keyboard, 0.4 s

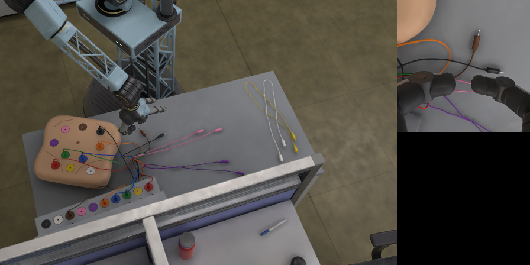R -150 1678 935, 5 100 6, 69 -8 72, 16, tips 0 -21 158, 30 124 157, 0 18 160, -30 125 157. Base. Camera 1811, 5 88 48, 100 -6 0

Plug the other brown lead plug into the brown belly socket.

> d22 f73 w14 e5 x1
